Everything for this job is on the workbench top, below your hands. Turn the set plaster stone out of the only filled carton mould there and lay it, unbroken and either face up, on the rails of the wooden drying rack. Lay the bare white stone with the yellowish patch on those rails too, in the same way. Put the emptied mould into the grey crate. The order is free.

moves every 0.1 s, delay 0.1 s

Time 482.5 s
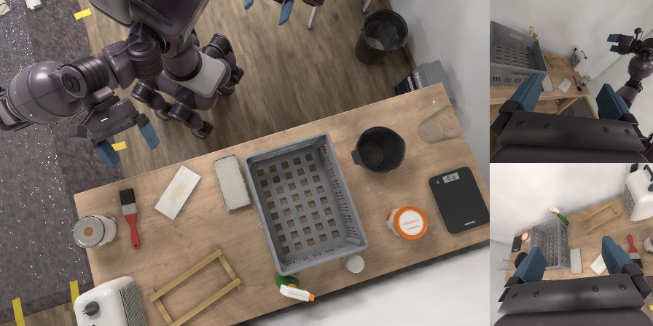C582 R443677280542550425409527467094e352703314 L516695378479506402410459517094e566765448

hold
R500506497501502500500e501503497
R499516493502505501500e502506494
R499529487504509503500e504511488
R499539482506512504500e504509490
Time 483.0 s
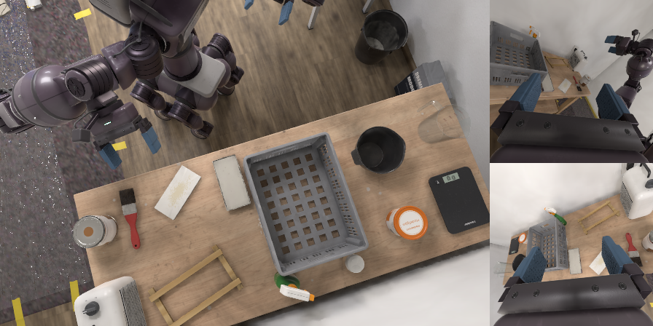C582 R443681278538552424408526472094e352704313 L516695378479506402410459517094e566765448

R500546479507514504500e501501498
R500548478507515504500e500494502
R499548478506514504500e503491500
R500548477506514504500e506491496
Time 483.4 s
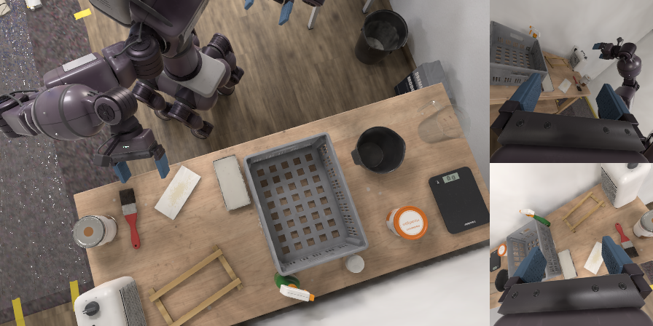C582 R443701269519561423403522494094e353705311 L516695378479506402410459517094e566765448

R501549479506513504500e509490493
R502550483506513504500e511491490
R501550487506512503500e512492489
R500551490506512503500e514490488
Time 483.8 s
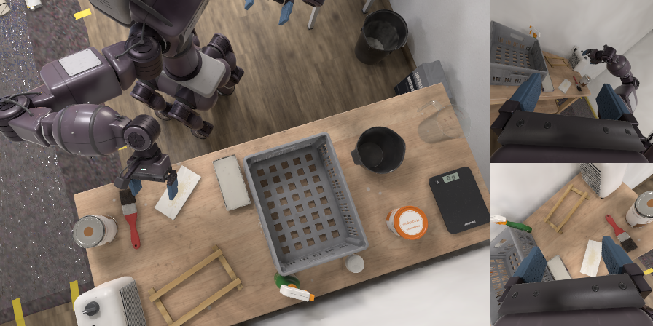C582 R443722260500568427402516515094e357701308 L516695378479506402410459517094e566765448

R499553493506512504500e516489487
R498553497505512504500e518492485
R497553501505512503500e518497484
R495552505506512503500e519500482
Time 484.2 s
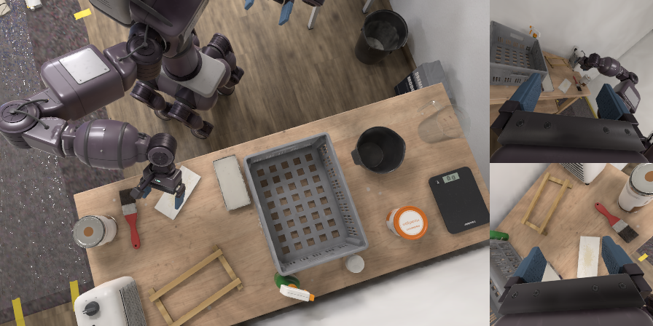C582 R442745258484574434406509533094e363697303 L516695378479506402410459516094e566765448

R495552507506511503500e519502481
R495552508505510503500
R496553508504508502500
R497553505503506502500
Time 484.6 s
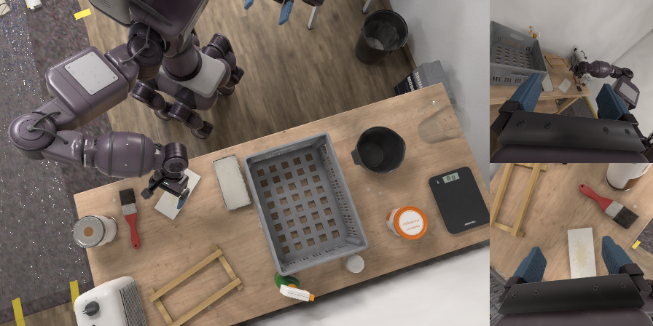C582 R440768261471577444413502548094e372698295 L516695378479506402410459517094e566765448

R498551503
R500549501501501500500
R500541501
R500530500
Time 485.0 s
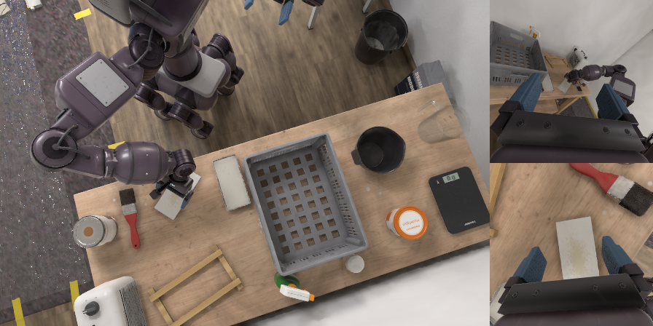C582 R439789262467578447415500552094e382701287 L516695378479506402410459516094e566765448

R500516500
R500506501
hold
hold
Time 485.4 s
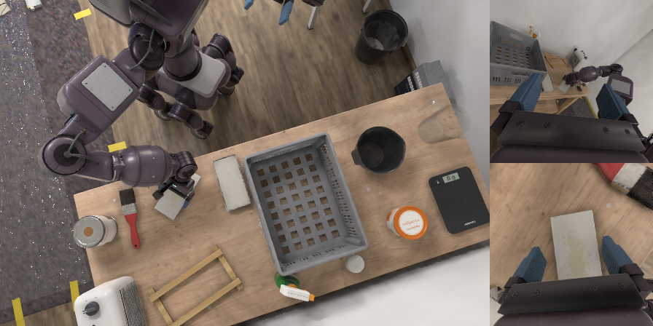C582 R439795262467578447415500552094e386704283 L516695378479506402410459517094e566765448

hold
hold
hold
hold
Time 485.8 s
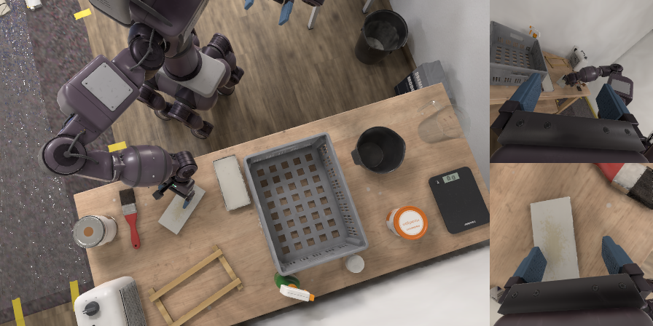C582 R439795262467578447415500552094e386704283 L516695378479506402410459517094e566765448

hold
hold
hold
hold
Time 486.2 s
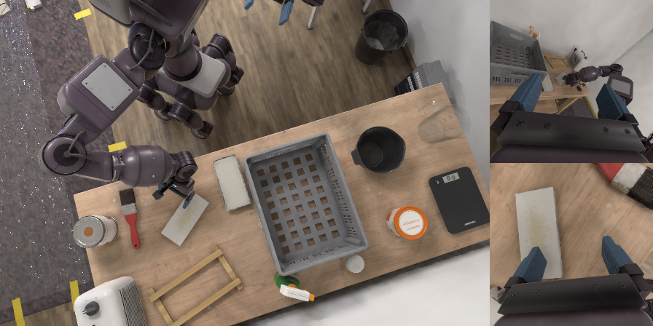C582 R439795262467578447415500552094e386704283 L516695378479506402410459517094e566765448

R503500492
R506500482500501500500
R509500472
R511500466500501500500
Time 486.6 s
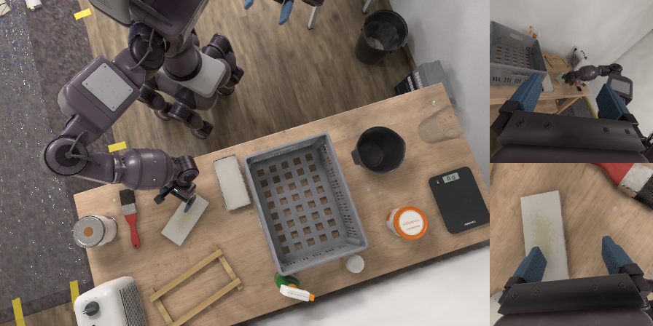C582 R441795257467578447415500553094e387704283 L516695378479506402410459517094e566765448

R512500463500501500500
R511500465500501500500
R509499473499501500500
R506499482
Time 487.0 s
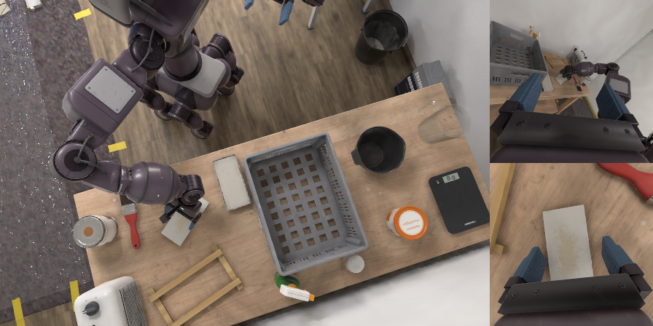C582 R445795242466578448416500554094e392707280 L516695378479506402410459516094e566765448

R503499491
R501500497
hold
hold
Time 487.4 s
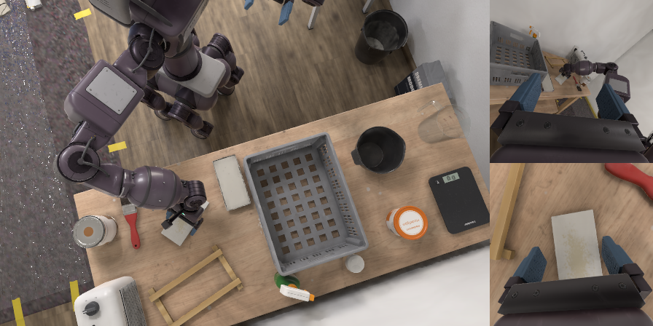C582 R447795239466578447416500554094e394708279 L516695378479506402410459517094e566765448

R499505504500501500500
R498510506501501499500
R498512505
R499511503
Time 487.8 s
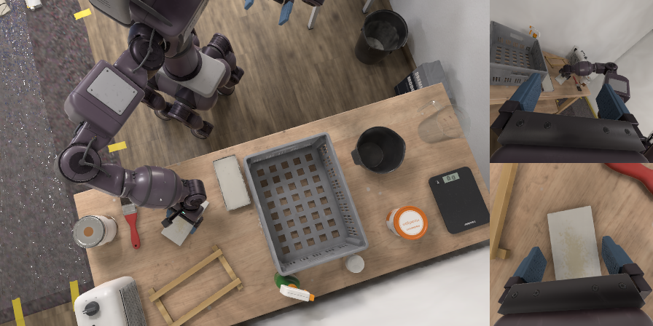C582 R446798241466578448417500555094e394708279 L516695378479506402410459517094e566765448

R500511501
R500510500
R500506500
R500502500
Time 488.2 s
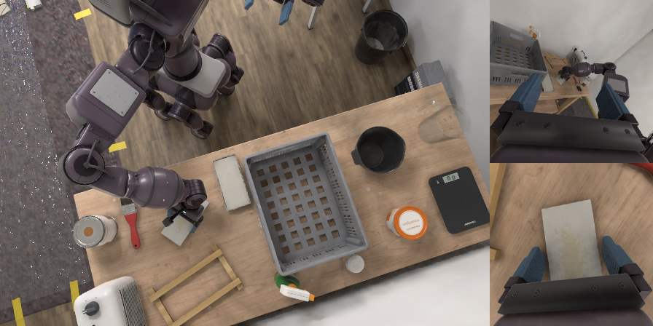C582 R446802241466578448416500555094e396710278 L516695378479506402410459517094e566765448

hold
R500500500500500500492
hold
hold
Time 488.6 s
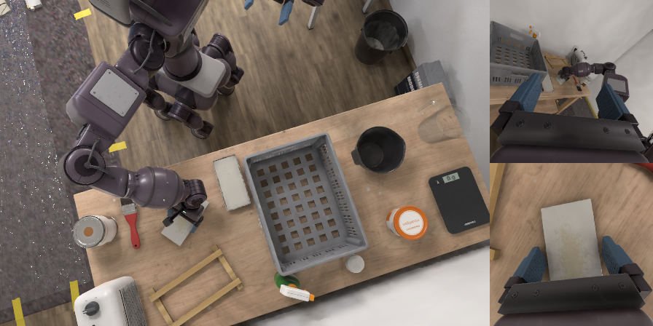C582 R446802241466578448416500555094e396710278 L516695378479506402410459517094e566765448

hold
hold
R500500500500500500492
hold
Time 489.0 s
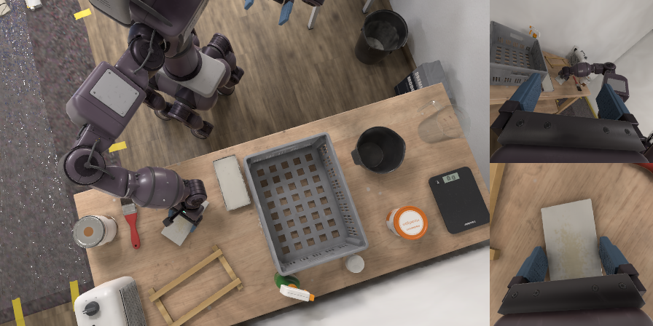C582 R446802241466578448416500555087e396710278 L516695378479506402410459517094e566765448

hold
hold
hold
R500489498
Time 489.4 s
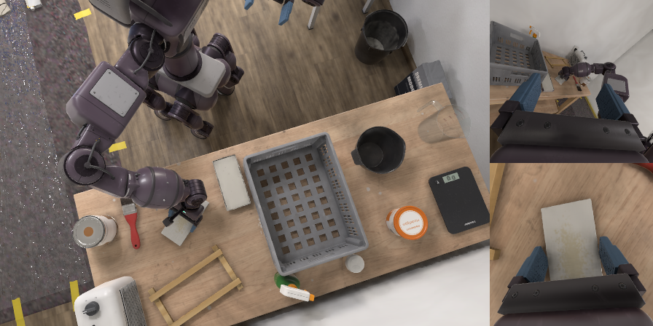C582 R446802241466578448416500555087e396710278 L516695378479506402410459517094e566765448

R500476494
R500463486500498500500
R501459479500494500500
R502471471500488500500
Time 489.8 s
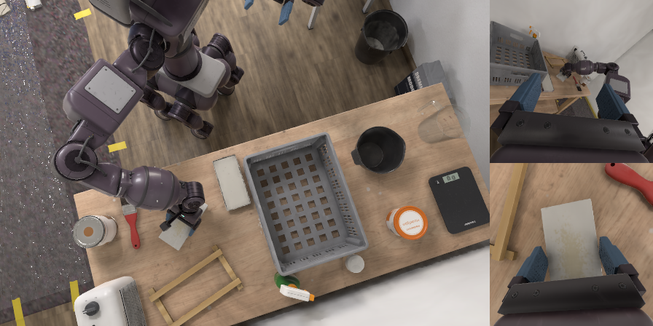C582 R446791237467579447415500553087e392707280 L516695378479506402410459517094e566765448

R502487466499483500500
R502497463499481500500
R503499463499480500500
R503499464500480500500
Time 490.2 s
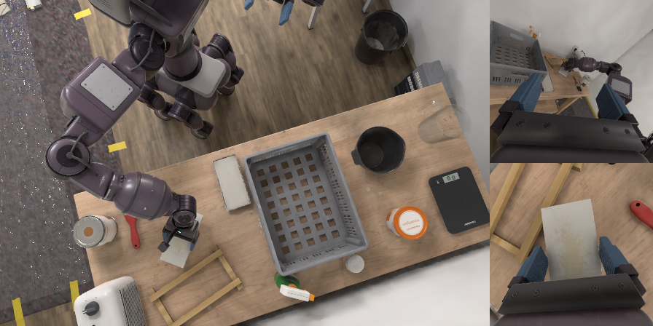C582 R447786222481578441405500531087e389705282 L516695378479506402410459517094e566765448

R503498464500480500500
R504499464499480500500
R504499465499481500500
R503500465500481500500
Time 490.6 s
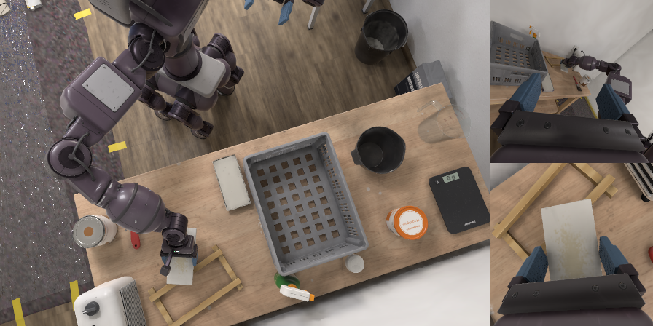C582 R449786209497578438400500506087e389705282 L516695378479506402410459517094e566765448

R503500465500480500500
R503500467500481500500
R503500469500482500500
R502499471500484500500
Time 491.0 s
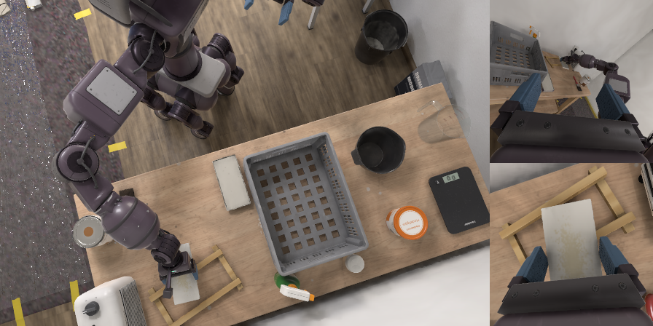C582 R451786192516578440403500474087e393708279 L516695378479506402410459516094e566765448

R502499474500485500500
R502499477500486500500
R502502477499487500500
R503506476499487500500
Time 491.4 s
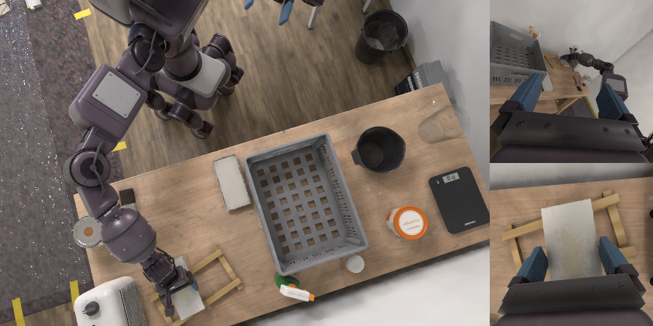C582 R452785181529578445411501454087e398713276 L516695378479506402410459516094e566765448

R502512478500489500500
R501521484500494500500
R500524491
R500519497
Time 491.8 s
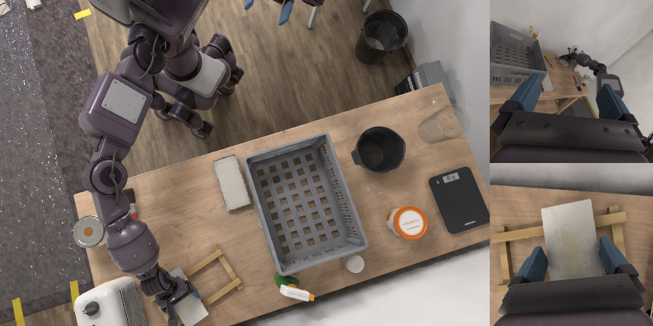C582 R452792173535578449417501444087e406723273 L516695378479506402410459516094e566765448

R500510499
hold
hold
R500500501
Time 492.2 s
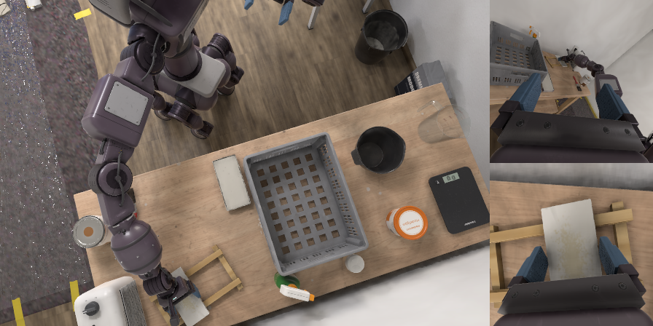C582 R452796172535578448417500444087e408727272 L516695378479506402410459517094e566765448

hold
hold
R500501500
R500502500500500500514
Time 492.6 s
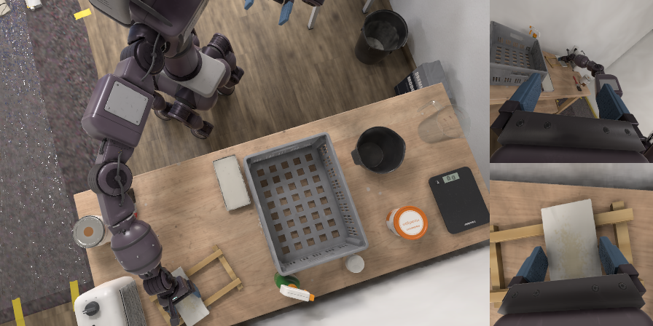C582 R453796173535578448417500444087e408727272 L516695378479506402410459517094e566765448

hold
hold
hold
hold
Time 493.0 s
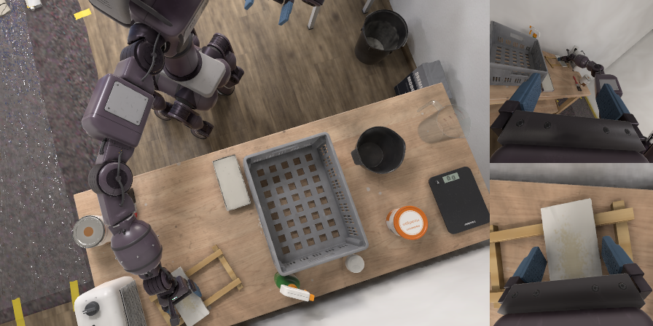C582 R453797173535578449417500444094e408727272 L516695378479506402410459517094e566765448

hold
hold
hold
hold
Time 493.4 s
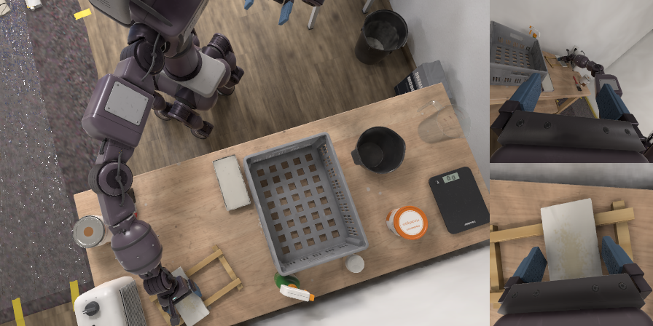C582 R453797173535578448417500444094e408727272 L516695378479506402410459517094e566765448

R500494500499500499500e498498501 L498495501e499494502
R500484500e495494503 L496486502499500499500e496485507
R498475500499500499500e494491505 L495478503499500498500e491477513
R498472501e496490505 L496474503e489474516
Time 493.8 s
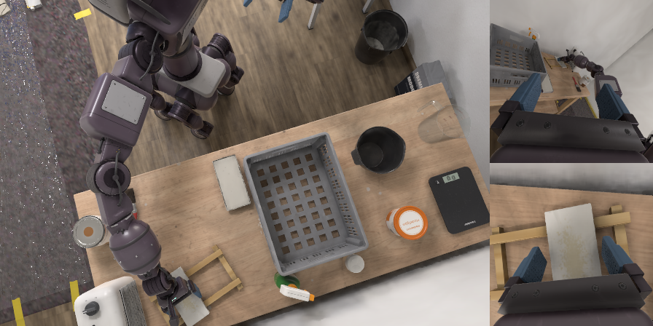C582 R453792172536577448417501444094e407726272 L515690378479506402410460517094e566762449

R500472501e498488505 L499472501e489472514
R501477500e501490504 L501476499e489476513
R500480499500500500500e503491504 L502480499e489480514
R499482500e505492504 L501481500e489481513
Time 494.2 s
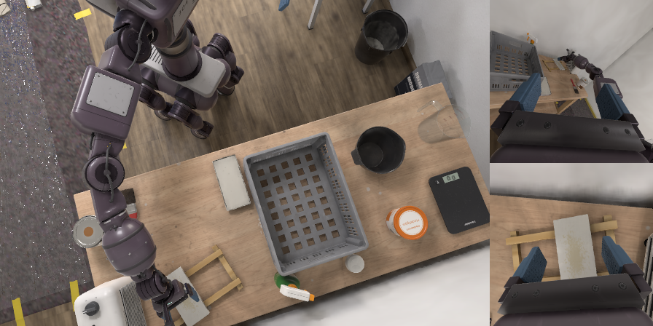C582 R453781173537577448417501444094e405721274 L514679379479506402410460517094e561750455

R500480500e506490504 L501480500e490480512
R500481500e507490504 L502481499e490479512
R500483500e509491505 L503482498e491480512
R500483500501500501500e512491505 L502481499500500501500e492479511
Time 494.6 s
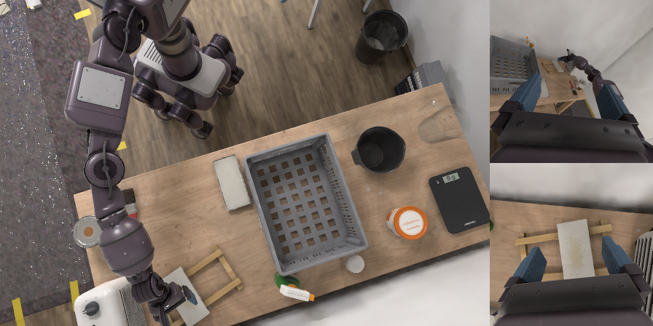C582 R452772172537577448417501444094e408717276 L515671378479506402410460517094e556741460

R500485500e514492505 L503483499e493480510
R501489500e517495505 L503488499501500501500e493485511
R500497500500500501500e516500505 L503496499e495492509
R500501500 Le498498505
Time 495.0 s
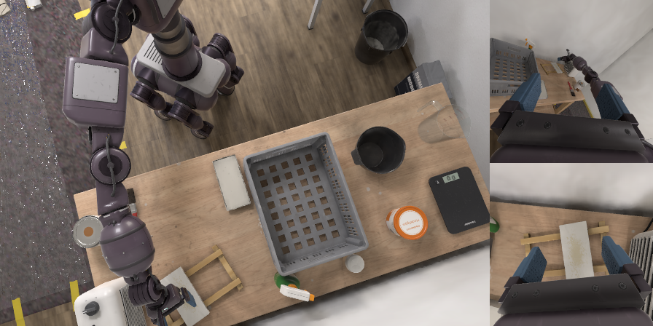C582 R453767173536578448418501443094e413714279 L516664378479506402410459517094e553733465

hold
hold
hold
R498497505500501497500
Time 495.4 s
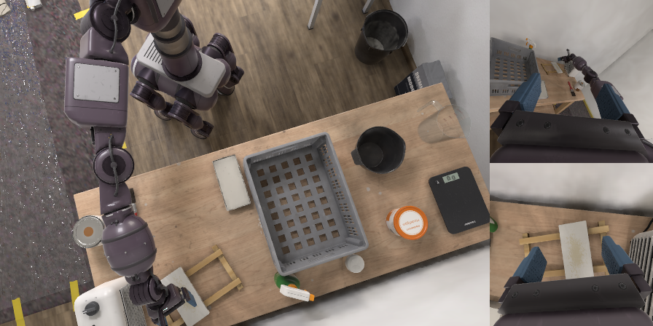C582 R453768173536578448417500443094e415714279 L516665378479507402410459517094e552733466

R497497510501502493500
R492496517501503489500
R492494523501503486500 L499499500
R491493528501503484500
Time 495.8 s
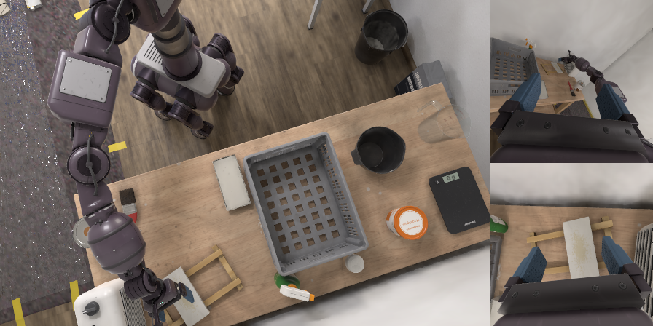C582 R450766178542574448416510447094e401709279 L516665378479507402410459517094e552733466

R491494530502504482500
R491495530502504482500
R494495527502504485500
R496496525502504487500
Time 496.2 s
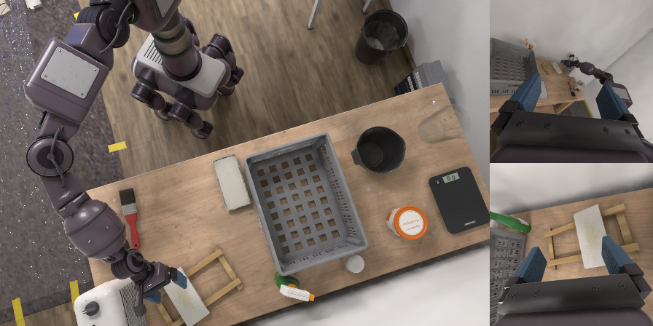C582 R447765189555564447418530452094e381700282 L516665378479506402410459517094e552733466

R499498525502505489500
R500501527503506490500 L500500500
R502501528503506490500
R504503532504508490500
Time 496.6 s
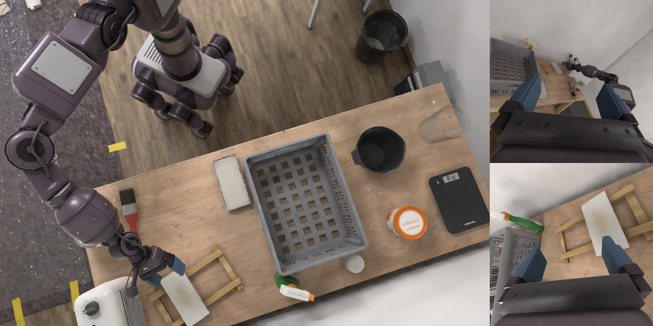C582 R445764201561556444421547461094e372695286 L516665378479506402410459517094e552733466

R508506539506511490500
R513509545508513490500
R516511547509514492500
R516513548509515493500
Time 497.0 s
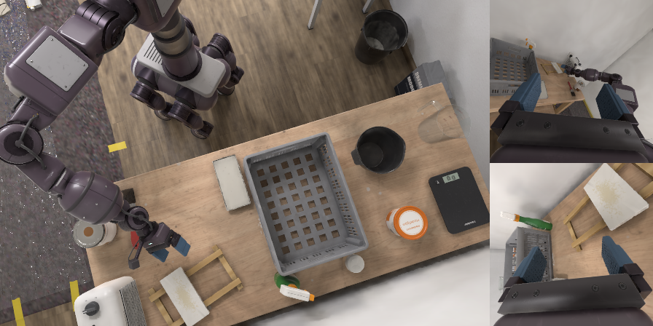C582 R449767218558553438423561480094e367689288 L516665378479506402410459517094e552733466

R517513548510515494500
R517514548510515494500e499513498
R517513548510515494500
R516514548510515494500
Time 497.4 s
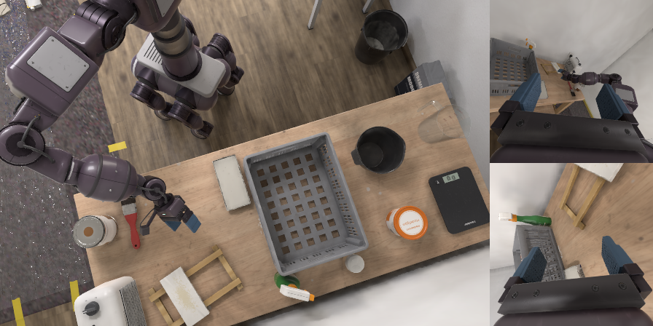C582 R455771236550556434427568503094e368690288 L516665378479507402410459517094e552733466

R518512548509515494500
R518513548509516494500
R517513548510516493500
R517513548510515493500
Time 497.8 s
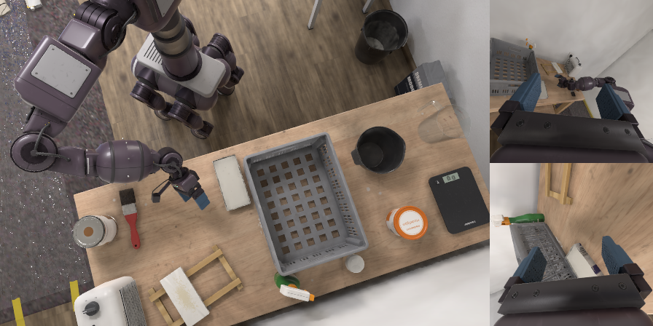C582 R463778260538563432438572532094e369703286 L516665378479507402410459517094e552733466

R517513548509515494500
R517514548509516494500
R517514548510516494500
R517513548510515494500
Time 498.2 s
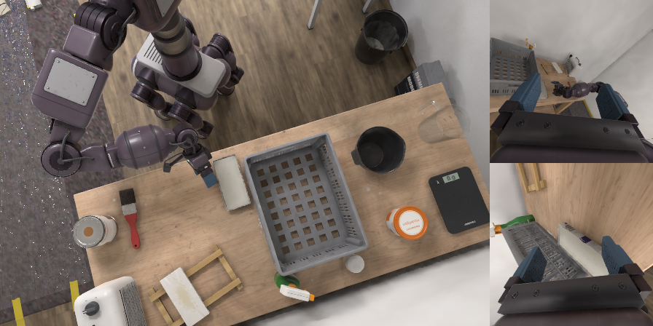C582 R470783281528569434455571555094e375725287 L516665378479507402410459517094e552733466

R517513547509515494500
R514512541508513495500e529538509
R511509531506509496500e524524506
R507505519503506498500
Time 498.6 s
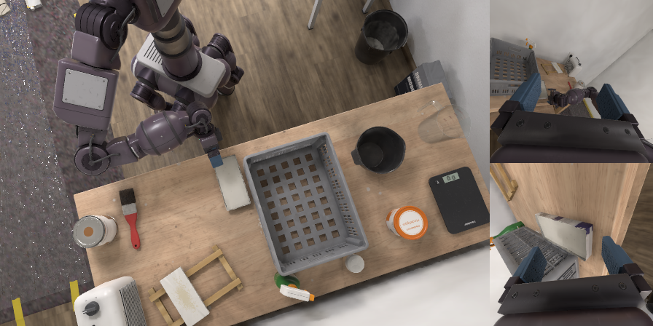C582 R476788300521575438473566570094e387745291 L516665378479507402410459517094e552733466

R503502508502503499500
hold
hold
hold
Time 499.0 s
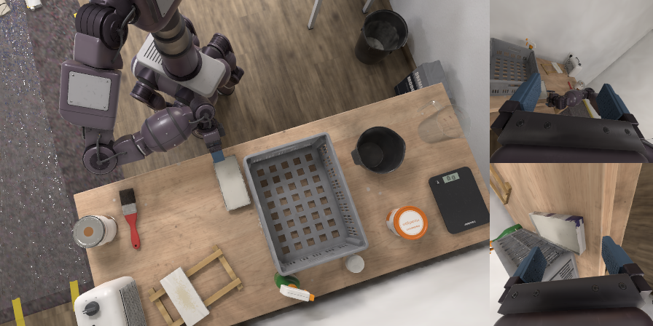C582 R477789303520577439477564573094e391750292 L516665378479507402410459517094e553733466

hold
R505508503
R509517506
R509528506500500501500
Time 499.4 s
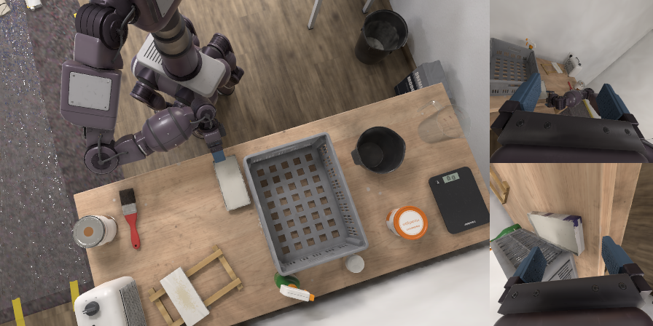C582 R479791304520577439477564573094e391750293 L516665378479507402410459517094e553733466

R506534503
R502532502
R500524501
R500517500
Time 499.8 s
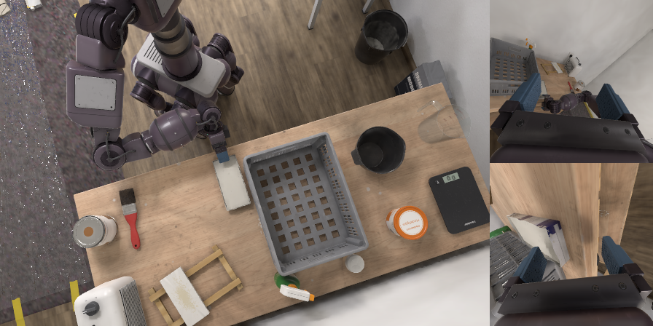C582 R481804305519577439476564573094e394757297 L516665378479507402410459517094e553733466

R500514500
R500508500
R500504500500500500500
hold
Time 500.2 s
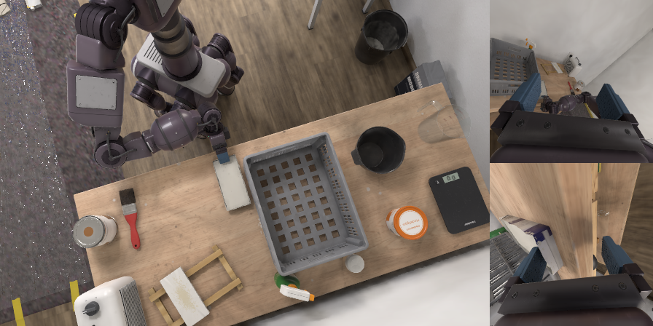C582 R481808305520576438477565572094e393759298 L516665378479506402410459517094e552733466

hold
R497503508
R495502517
R492502525
